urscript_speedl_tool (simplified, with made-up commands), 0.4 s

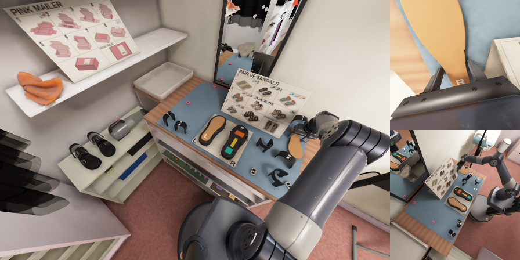R 627 679 440, 9 98 19, -91 0 41, 63. Base. Camera 707, 0 81 59, 100 0 0

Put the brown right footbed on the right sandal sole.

speedl(in_tool([0.001, 0.001, 0.000, 0.00, 0.00, 0.00]), a=5)
rq_move(209)
set_base([0.000, 0.000, 0.000])
